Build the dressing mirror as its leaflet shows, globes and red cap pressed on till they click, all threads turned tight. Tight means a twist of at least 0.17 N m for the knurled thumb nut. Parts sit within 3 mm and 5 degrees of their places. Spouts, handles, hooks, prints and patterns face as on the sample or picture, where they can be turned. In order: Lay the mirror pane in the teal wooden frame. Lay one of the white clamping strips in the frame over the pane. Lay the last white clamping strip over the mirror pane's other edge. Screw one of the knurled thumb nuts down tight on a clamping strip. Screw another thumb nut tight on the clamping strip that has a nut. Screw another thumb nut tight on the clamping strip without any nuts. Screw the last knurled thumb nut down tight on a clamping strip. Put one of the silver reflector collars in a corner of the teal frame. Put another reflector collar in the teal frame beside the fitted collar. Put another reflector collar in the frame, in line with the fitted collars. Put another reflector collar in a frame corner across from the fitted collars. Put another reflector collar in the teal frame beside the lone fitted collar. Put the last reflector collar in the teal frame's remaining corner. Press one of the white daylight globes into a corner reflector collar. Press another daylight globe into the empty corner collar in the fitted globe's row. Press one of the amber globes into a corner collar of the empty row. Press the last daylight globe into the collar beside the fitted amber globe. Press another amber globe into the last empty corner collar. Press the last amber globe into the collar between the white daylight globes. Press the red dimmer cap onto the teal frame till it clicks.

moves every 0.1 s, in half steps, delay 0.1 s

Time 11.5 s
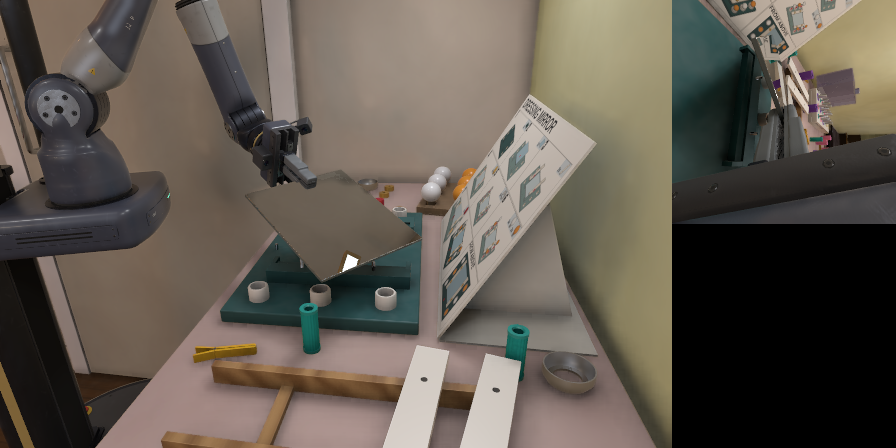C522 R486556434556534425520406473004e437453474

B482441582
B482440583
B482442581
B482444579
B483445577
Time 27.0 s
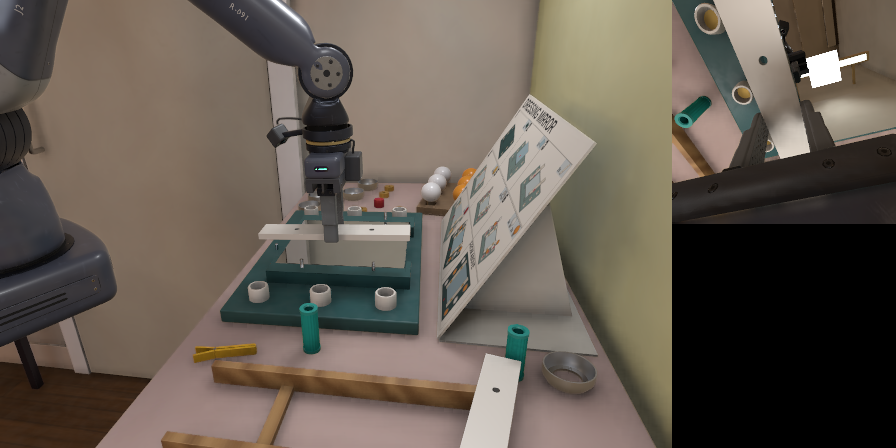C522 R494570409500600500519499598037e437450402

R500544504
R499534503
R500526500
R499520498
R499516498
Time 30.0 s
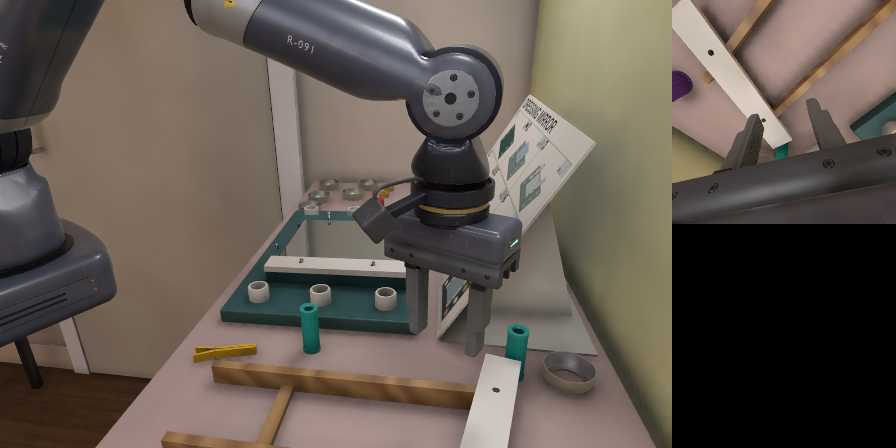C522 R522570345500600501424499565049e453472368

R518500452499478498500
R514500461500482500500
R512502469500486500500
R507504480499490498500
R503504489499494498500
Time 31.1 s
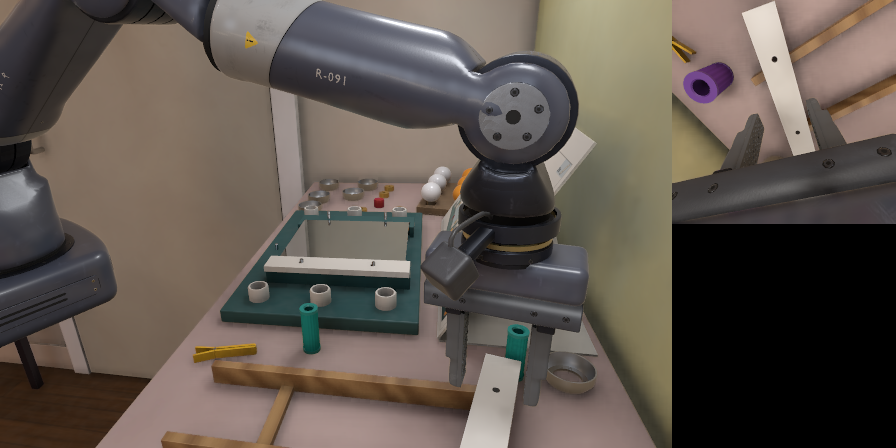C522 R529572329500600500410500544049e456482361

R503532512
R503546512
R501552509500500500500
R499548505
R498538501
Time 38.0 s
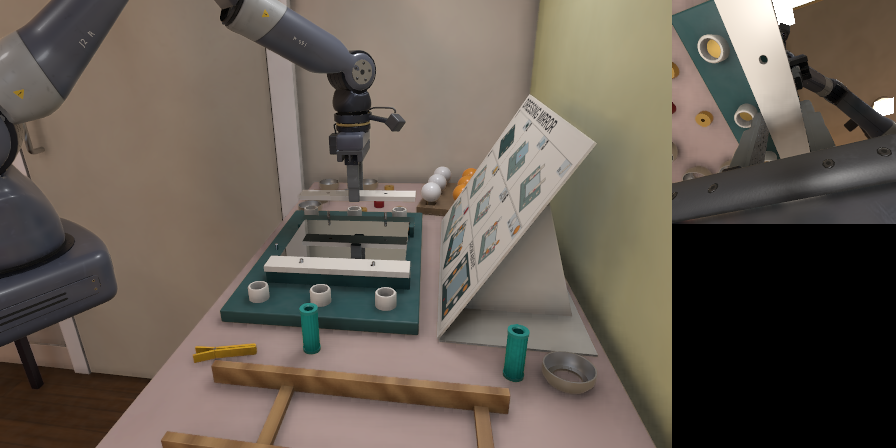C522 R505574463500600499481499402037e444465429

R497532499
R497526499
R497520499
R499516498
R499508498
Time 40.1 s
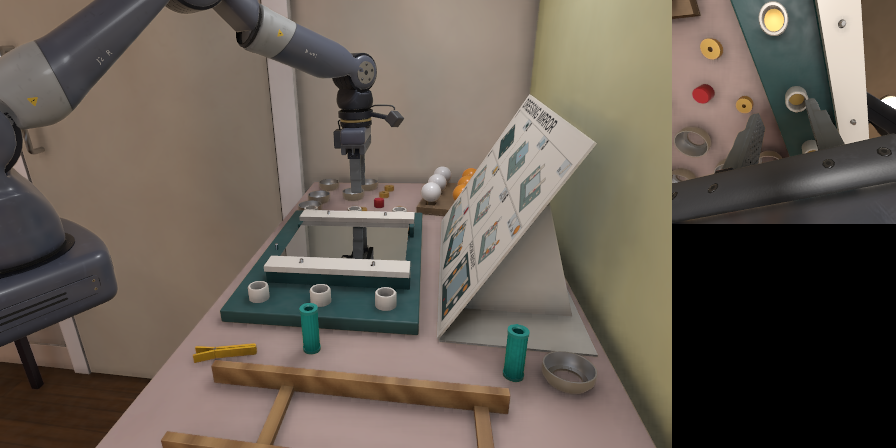C522 R507574484500600499480499402047e446476441

R506498550
R505500539
R504502530
R502504520
R502506511
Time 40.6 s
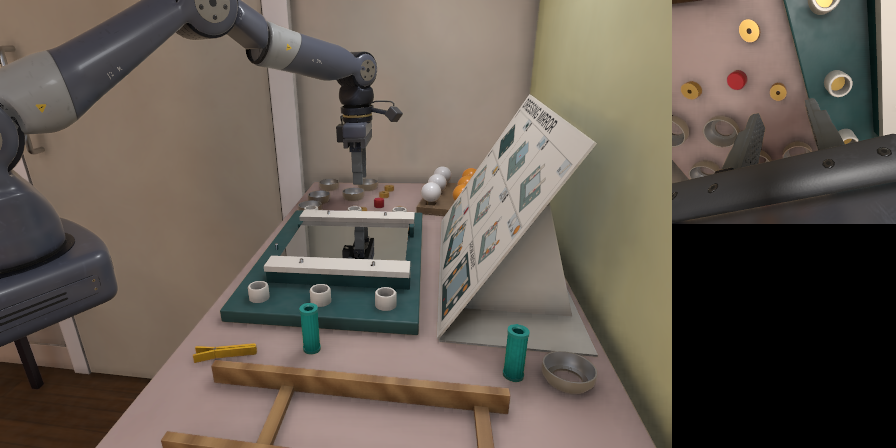C522 R509574497500600500480500402047e447485447

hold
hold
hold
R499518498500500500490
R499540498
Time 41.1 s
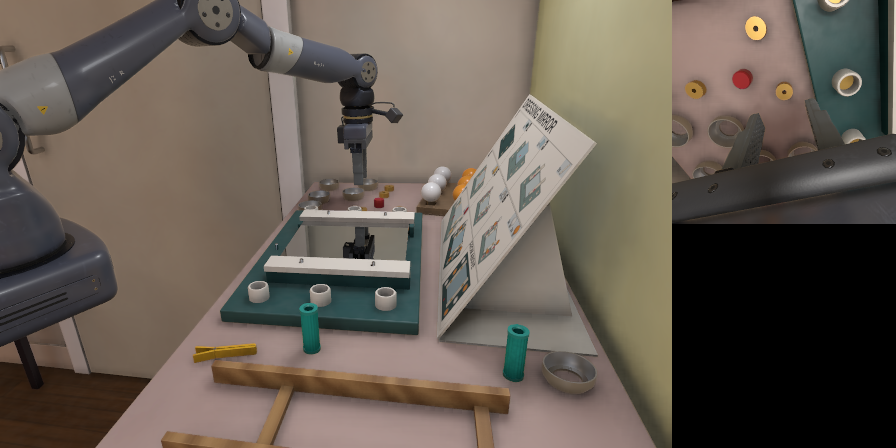C522 R509575499500600500480500402047e447487448

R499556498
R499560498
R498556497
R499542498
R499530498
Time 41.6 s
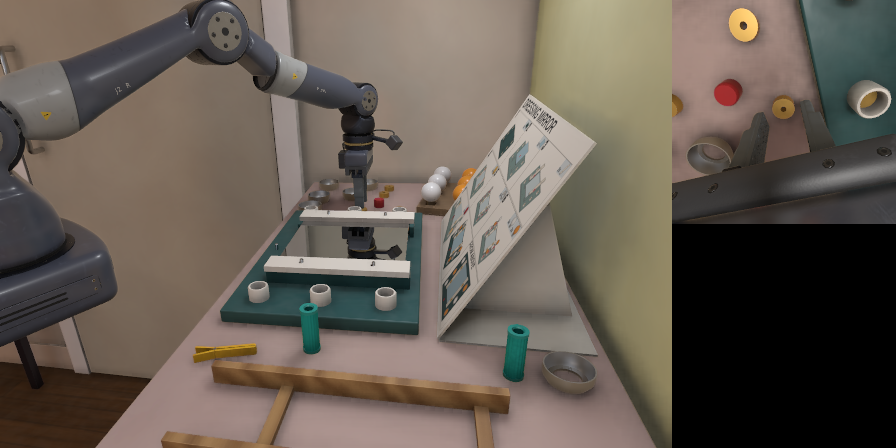C522 R509590498500600500480500402037e449495450

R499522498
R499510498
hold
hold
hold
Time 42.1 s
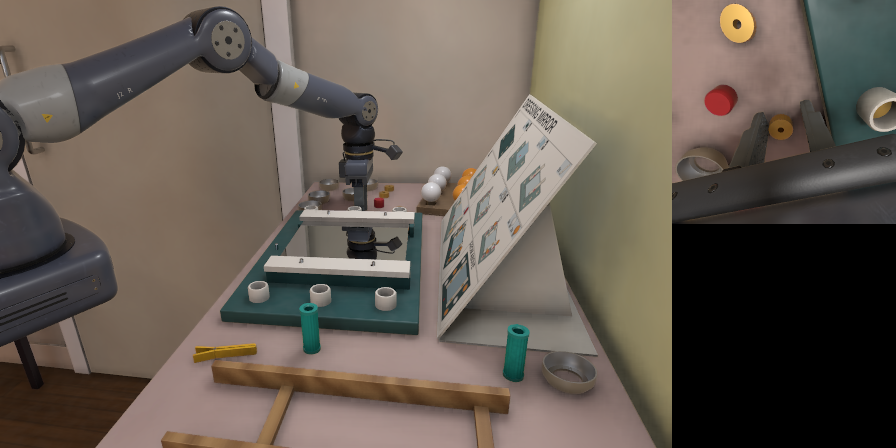C522 R509594498500600500480500402037e450498450

hold
hold
R499480498
R499458498
R499442498
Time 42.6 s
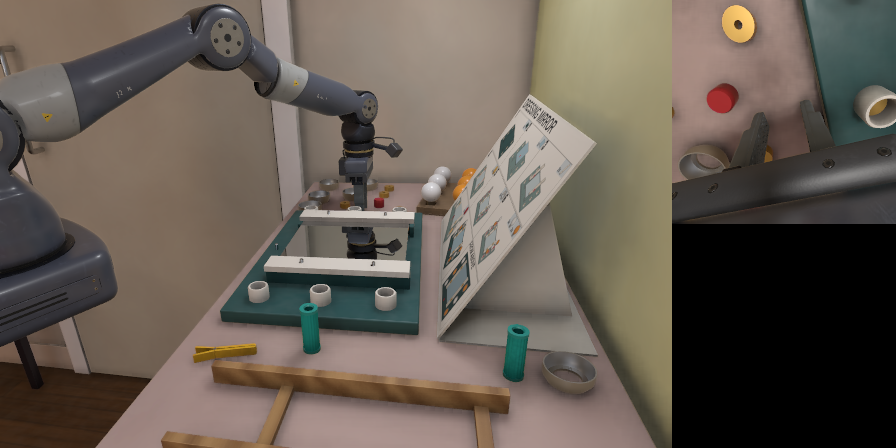C522 R509593498500600500480500402037e450497450

R499436498
R500440500
R499452498
R499466498
R499474498
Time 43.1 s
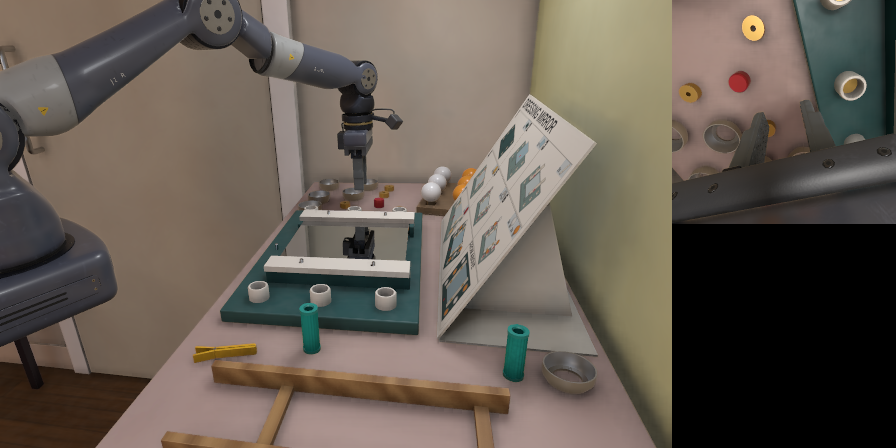C522 R509577498500600500480500402037e448489448

R499486498
hold
hold
R486502515
R472504535
R459512552
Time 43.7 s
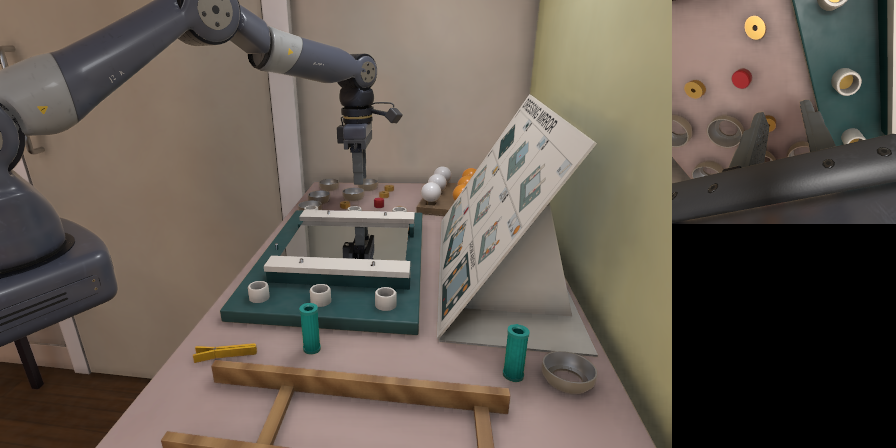C522 R508575499500600500480500402037e447487449

R455524557
R466546541
R484562516
R498562501
R499550498
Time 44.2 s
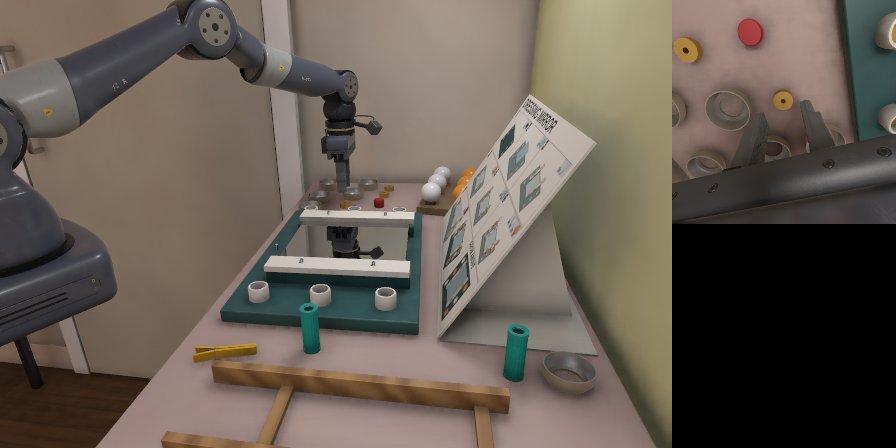C522 R499585510500600499480499402037e444494456

R499534498
R499524498
hold
R499502498
hold
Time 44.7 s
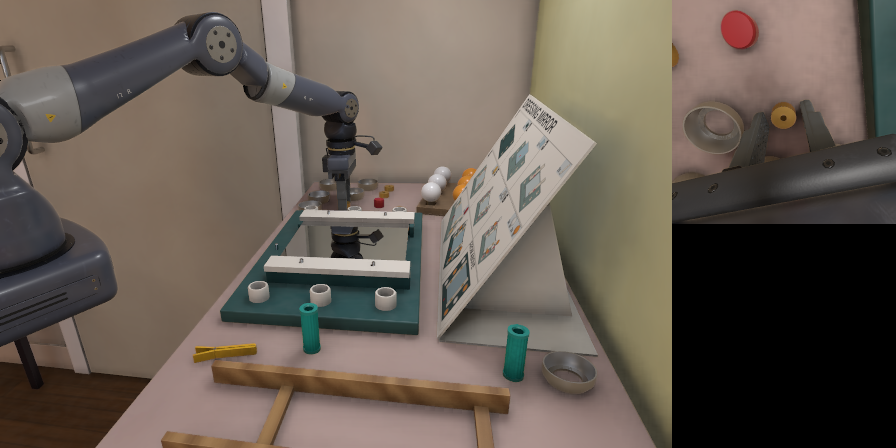C522 R499594511500600499480499402037e445499457

hold
R499498498500500500463
hold
hold
hold
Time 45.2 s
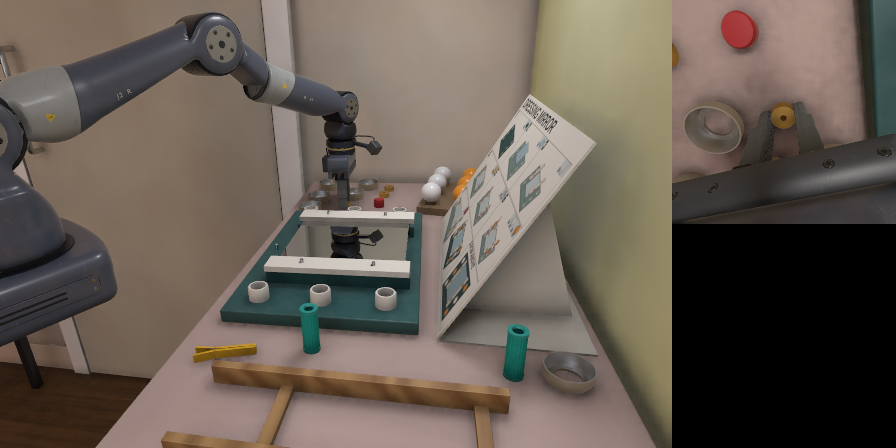C522 R499594511500600500480499402024e445499457

hold
hold
R499488498
R499468498
R499442498
R499424498
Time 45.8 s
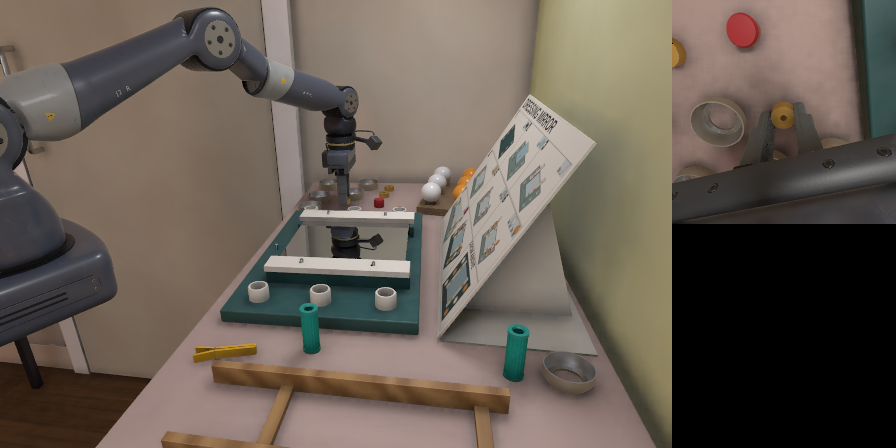C522 R499591511500600500480500402023e444497456

R497406495500498500500
R492394486500496500500
R476404463500488500500
R453438433501476502500
R445470412501470502500
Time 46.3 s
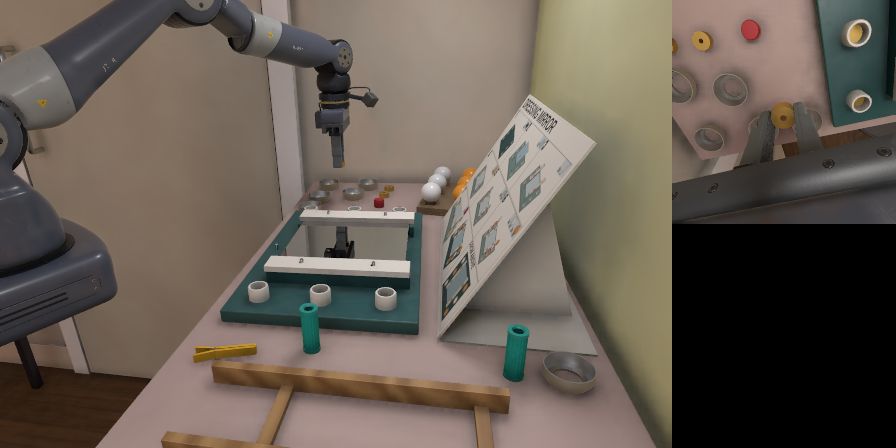C522 R496566505500600500487500401023e440480451

R453490402498468501500
R470498404498468501500
R488500409498470501500
R501500416500474500500
R509502425500478500500
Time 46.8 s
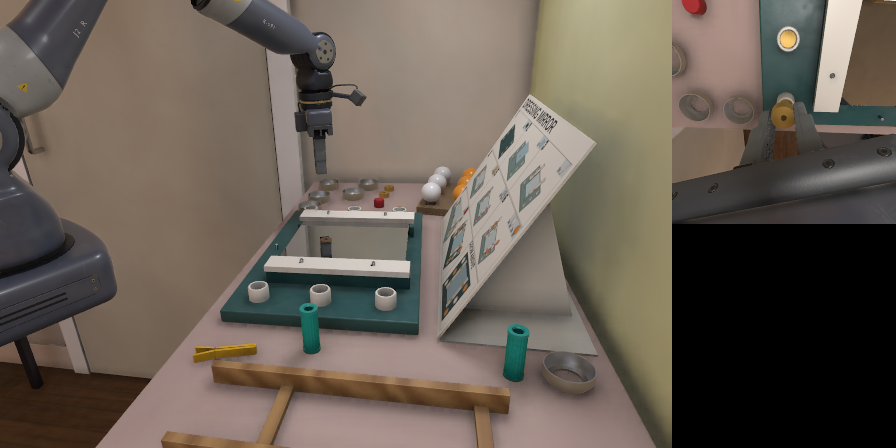C522 R488564481500600500516500401023e433459437

R510506436498482501500
R510514447498486501500
R507522461500490500500
R503526477499494498500
R500524488499496498500
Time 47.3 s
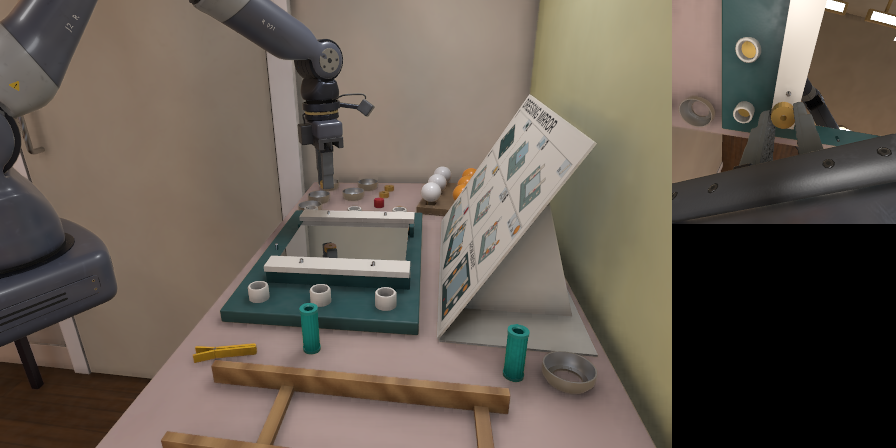C522 R490568467499600500529500404023e435457430

R500518496
R501510497
hold
hold
hold
R499516498
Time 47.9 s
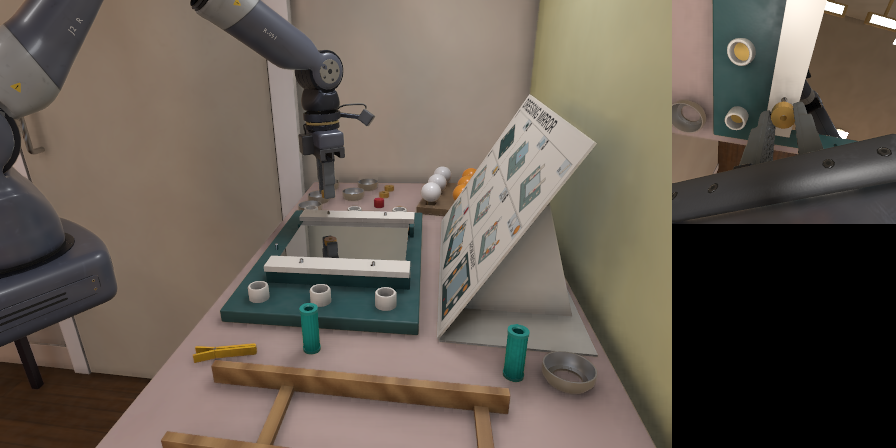C522 R491572466500600500530500405023e437458431

R496532498
R496536498
R499524498
R499518498
R499512498
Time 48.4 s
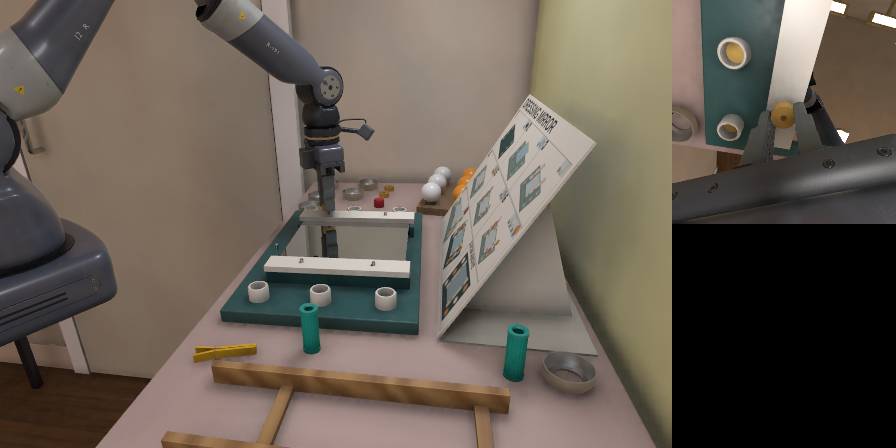C522 R490579466500600500530500405023e439461432

hold
hold
R499500498501506502500
R497500499501538502500
R497502499500574500500
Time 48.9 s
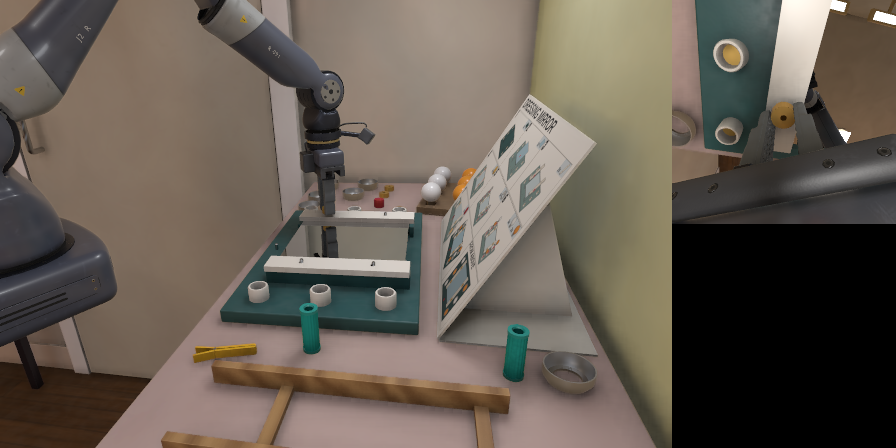C522 R490580466499600500525500403023e440462432

R498502501500590500500
R499502498502592499500
R499502498502592499500
R499502498500592500500
R499502498500592500500
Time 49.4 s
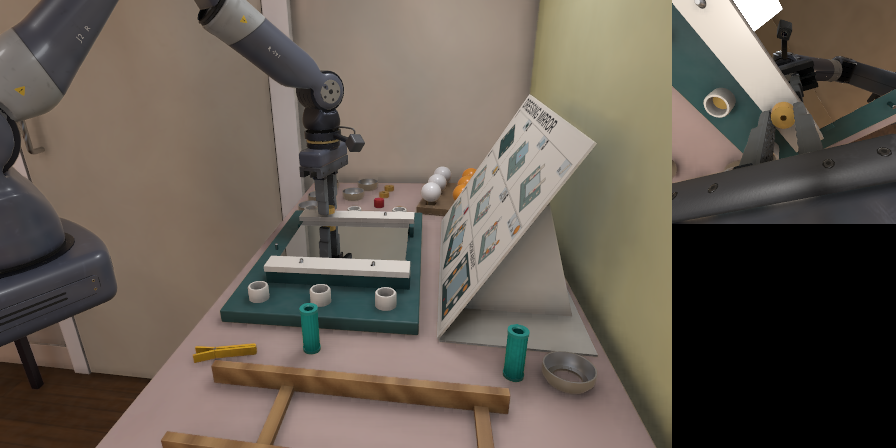C522 R490580466500600500446500416023e440462433

R499502498502594499500
R499502498502594499500
R499502498500594500500
R498502497500594500500
R498502497502592499500
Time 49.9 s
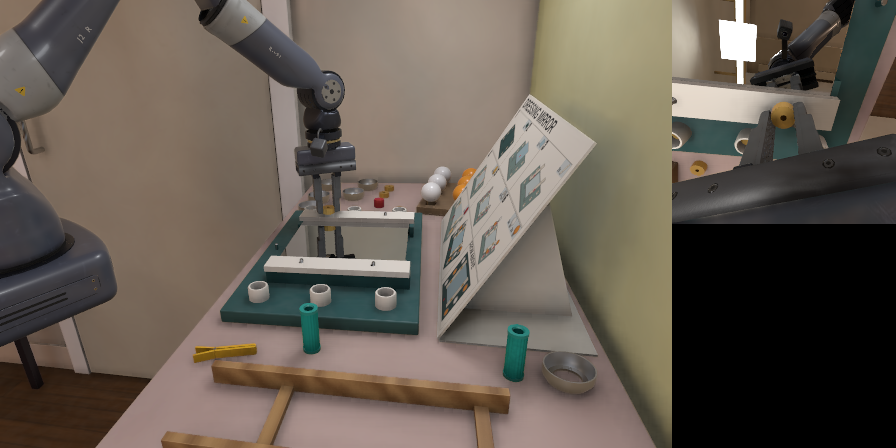C522 R491580466500600499402499479023e440463433

R498502497502594499500
R498502497500596500500
R496502498500594500500
R496502498500592500500
R496502498500594500500
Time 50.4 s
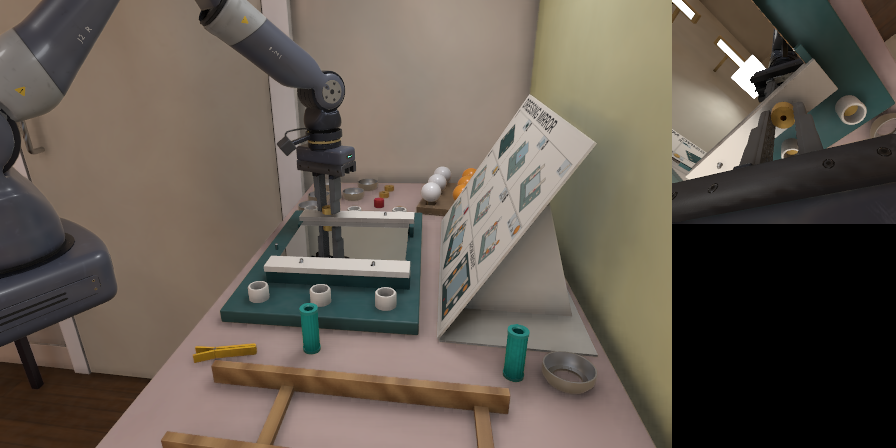C522 R491580466500600500421500561023e440463433

R496502498500594500500
R496502498500594500500
R496502498502594499500
R496502498502592499500
R496502498501594502500
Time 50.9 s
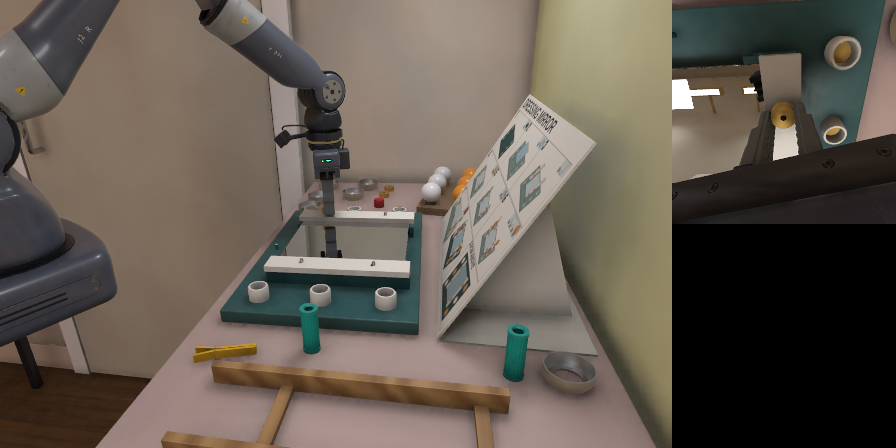C522 R491580466500600500504500600023e440463433

R495502499501594502500
R495502499502592499500
R495502499502592499500
R495502499503594501500
R496502500503594501500
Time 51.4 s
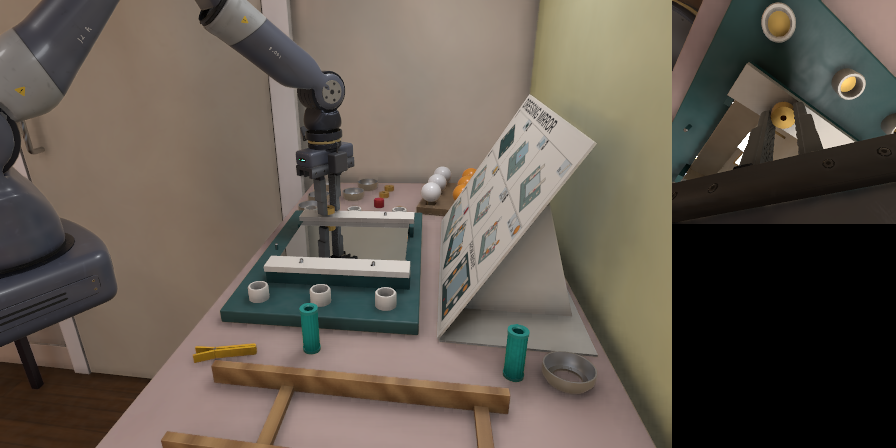C522 R491580465500600499573500568023e440463433

R496502500500592500500
R496502500500592500500
R496502500502594499500
R496504500502594499500
R496502500502594499500
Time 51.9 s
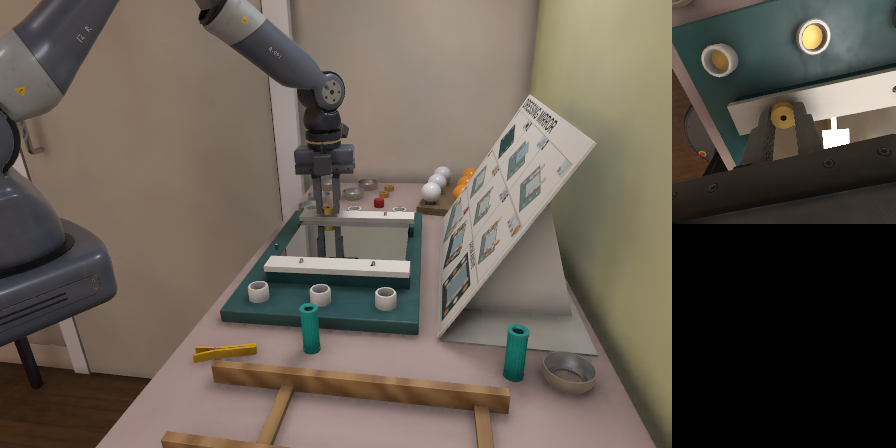C522 R491580465499600500598500479023e440463432

R496502500502592499500
R497502499500576500500
R497502499500540500500
hold
hold
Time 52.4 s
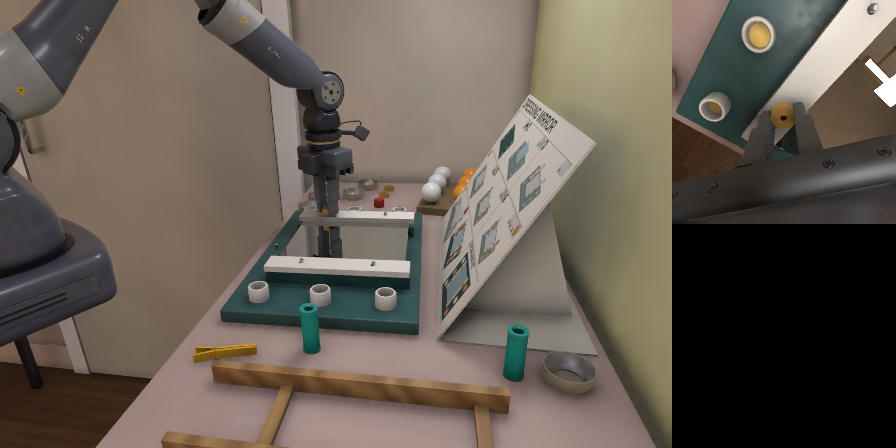C522 R490580465500600500568500427023e440462432

R499498498500500500500
hold
hold
hold
R499498498500500500510
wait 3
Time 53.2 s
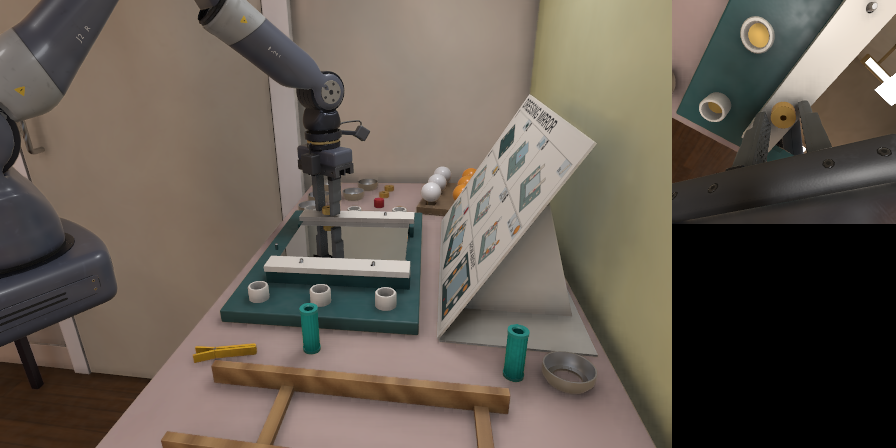C522 R490580465499600500568500426033e440462432

R500500500500498500500
R498500501500464500500
R497502499500416500500
R497502499500386500500
R499500498500380500500
R500498500500378500500
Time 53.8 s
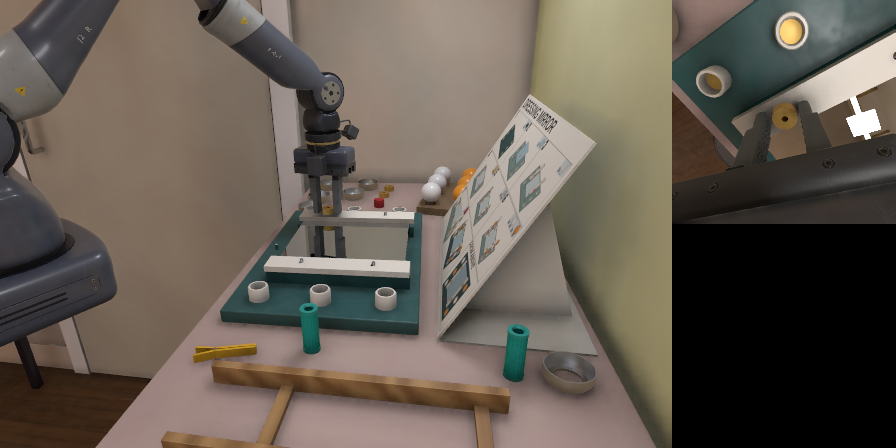C522 R490581466500600500591500459033e440463433

R499498498500380500500
R499500498500378500500
R499500498500378500500
R499498498500380500500
R499498498498380501500
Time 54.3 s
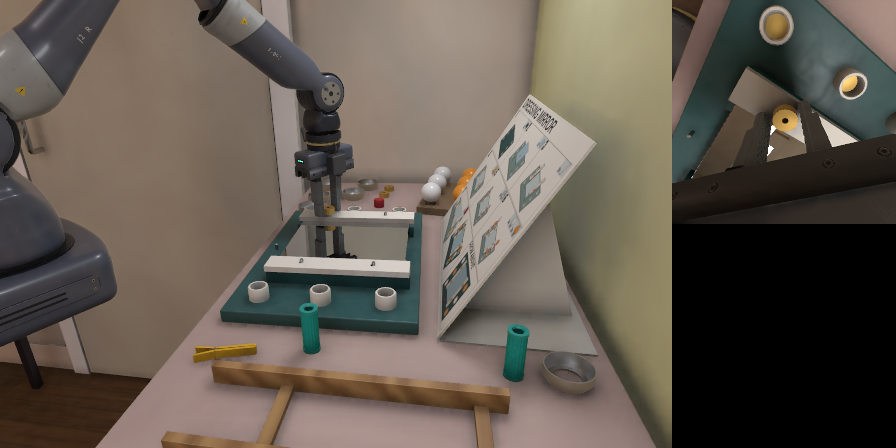C522 R490581466500600500576500565033e440463433

R499498498498380501500
R500500500500380500500
R499498498500380500500
R499498498500378500500
R499498498500380500500
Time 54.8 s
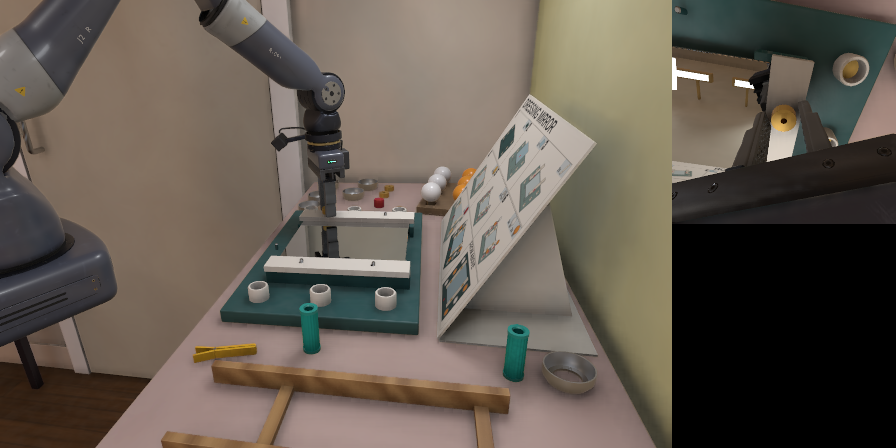C522 R490581466499600500464500593033e440463433

R499500498500380500500
R497500499500380500500
R497498499500380500500
R499498498500378500500
R499498498500378500500
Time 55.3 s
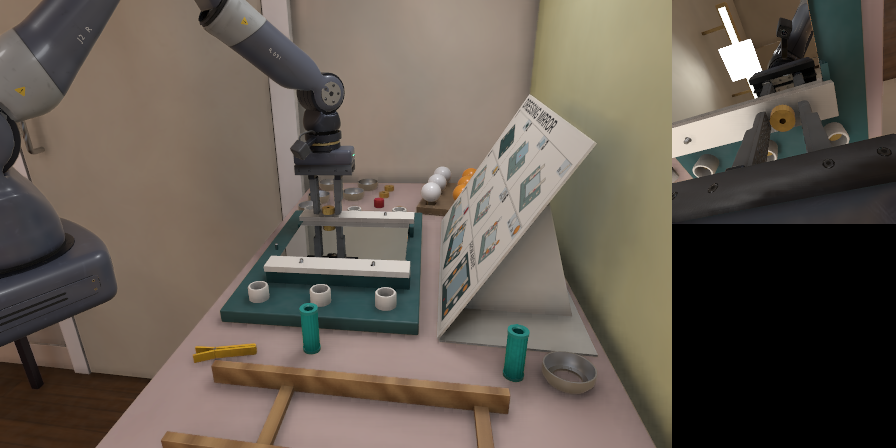C522 R490581466499600500400499508033e440463433

R499498498500380500500
R500498500499380498500
R500498500499378498500
R499500498500380500500
R499500498500380500500
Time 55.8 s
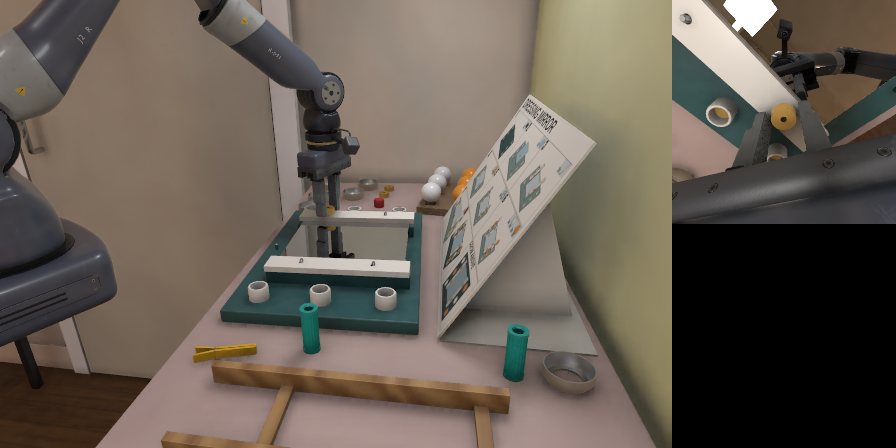C522 R490581466500600500450500414033e440463433

R499498498500380500500
R499498498500414500500
R499498498500462500500
hold
hold
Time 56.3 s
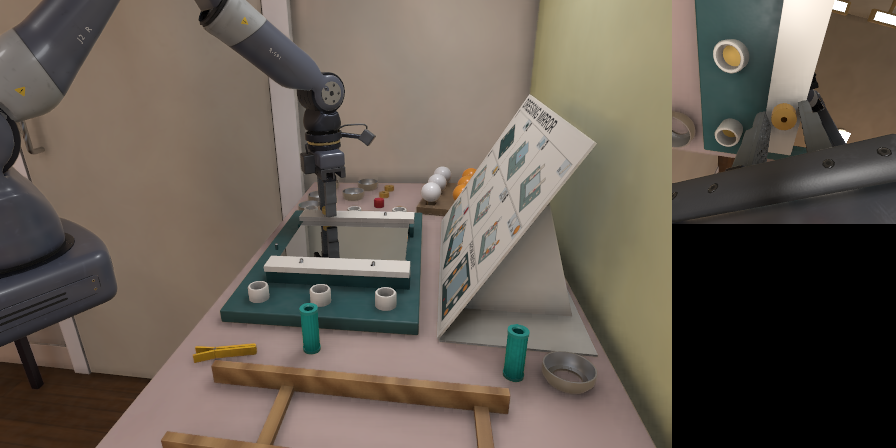C522 R490581466499600500530500405033e440463433

R499498498500502500467
hold
hold
hold
hold
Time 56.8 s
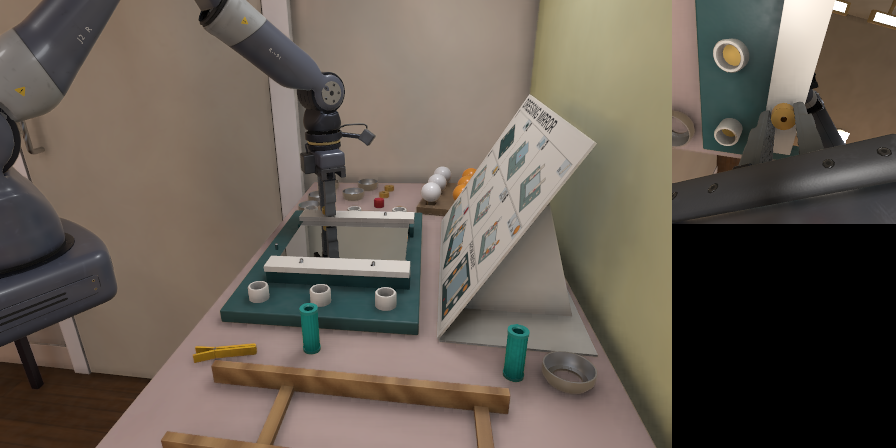C522 R490581466499600500530500405023e440463433

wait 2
R499500498500530500500
R499500498500572500500
R499500498500598500500
R499500498500604500500
R499500498500606500500
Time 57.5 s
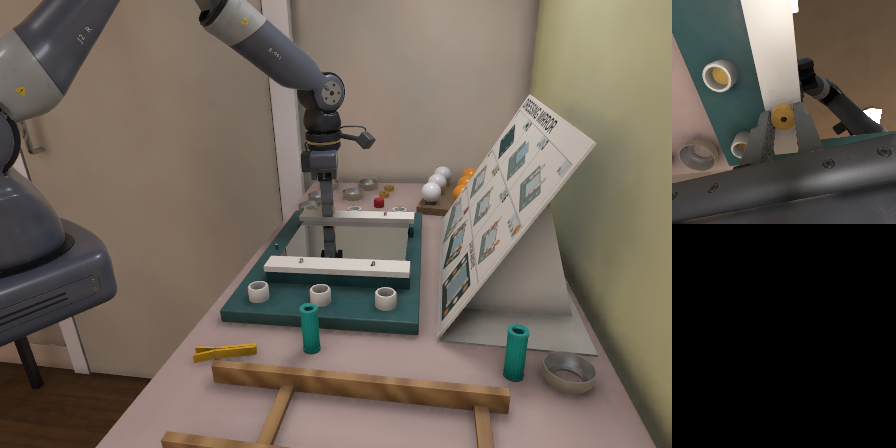C522 R490581466499600500486500401023e440463433

R499500498502606499500
R499500498502604499500
R499500498500604500500
R498500497500604500500
R498500497500606500500
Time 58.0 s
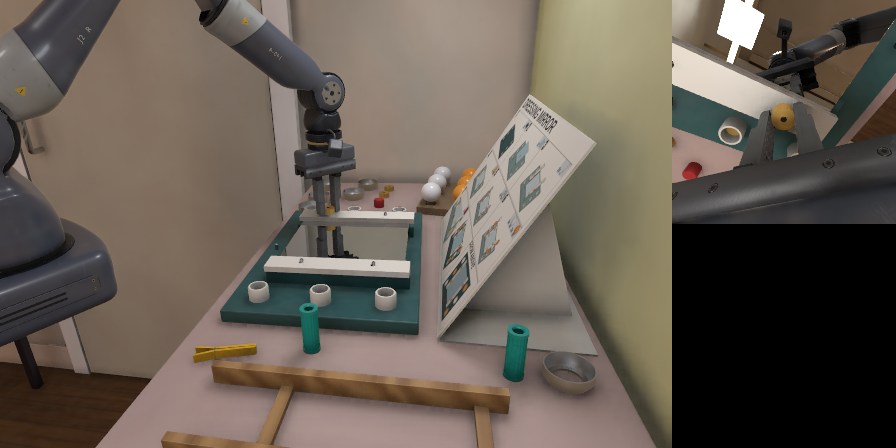C522 R491581466499600500410499456023e440463433

R498500497500606500500
R496500498500604500500
R496500498500604500500
R496500498500602500500
R496500498500604500500
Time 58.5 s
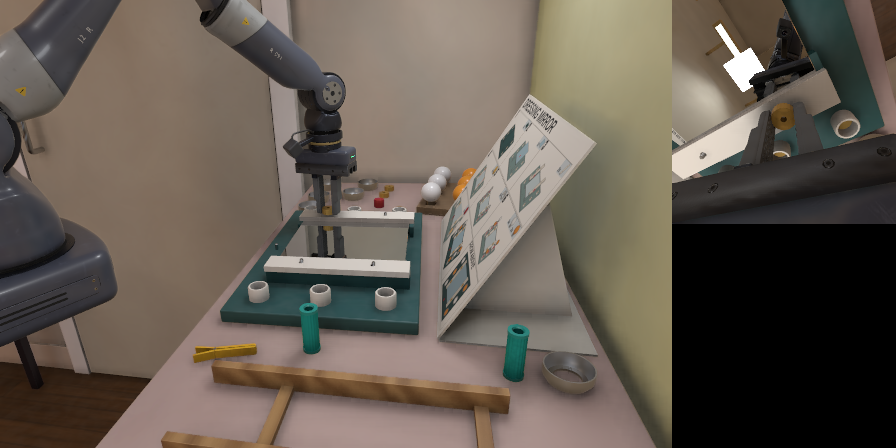C522 R491581466499600500414499550023e440463433

R496500498500604500500
R496500498500606500500
R496500498500606500500
R495500499500604500500
R495500499500602500500
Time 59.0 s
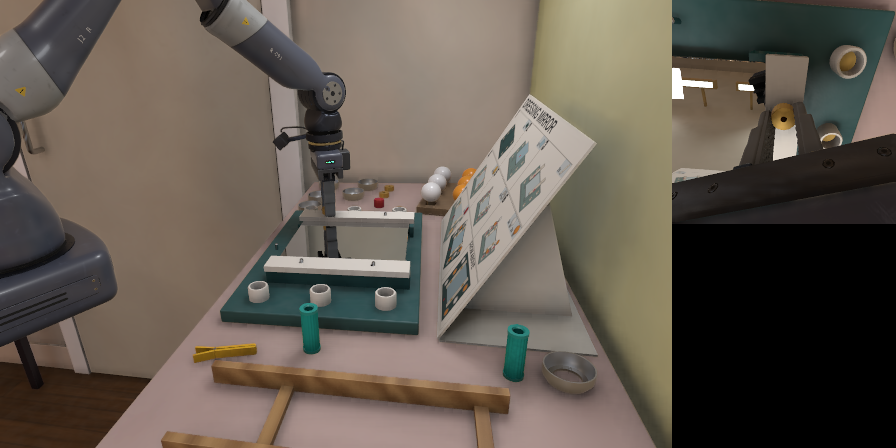C522 R491581466499600500493500600023e440463433

R495500499500604500500
R496500500500604500500
R496500500500606500500
R496500500500606500500
R496500500500606500500
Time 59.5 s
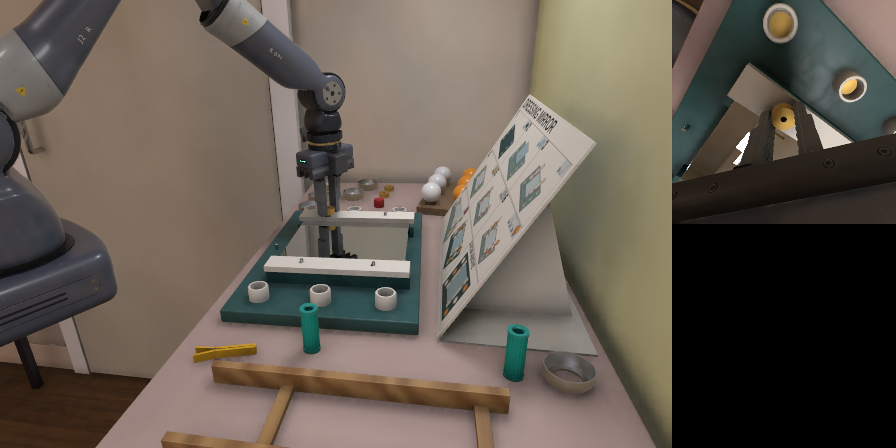C522 R491581466499600500578501562023e440463433

R496500500502604499500
R496500500502604499500
R496500500502604499500
R498500501500606500500
R498500501500604500500
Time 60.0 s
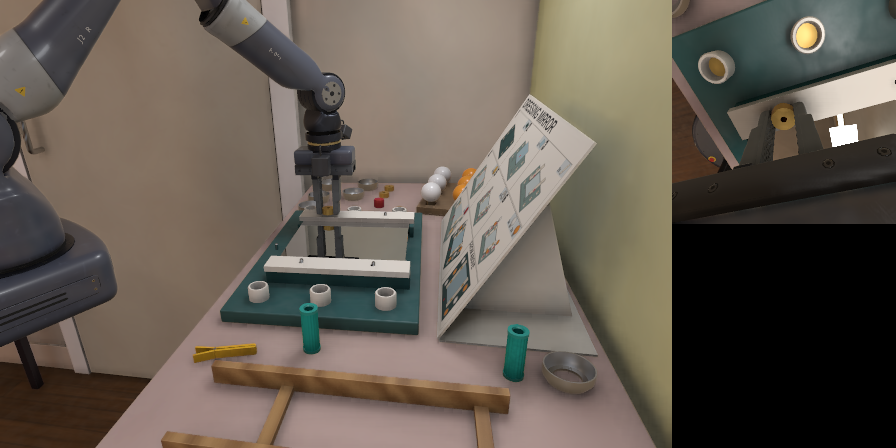C522 R491581465499600500595501470023e440463433

R498500501502574499500
R498500501502532499500
hold
R498500501500500500500
hold
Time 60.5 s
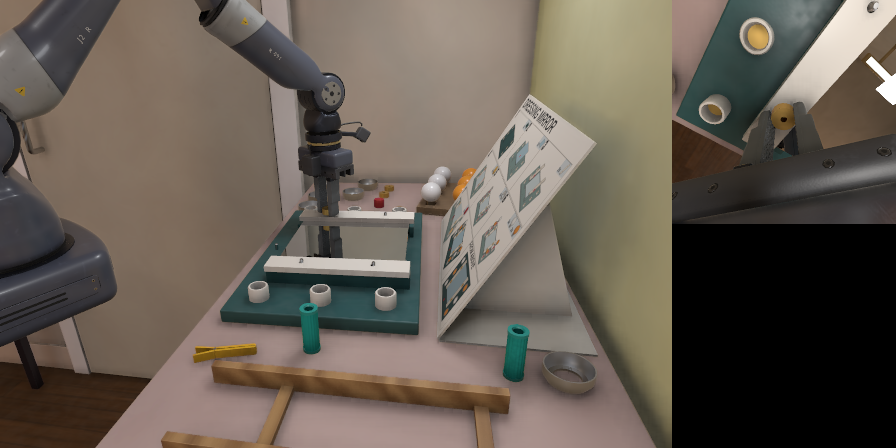C522 R491581466499600500567500426023e440463433

R498500501500500500510
hold
hold
R499498498
R499498498500498500500
R499498498500464500500
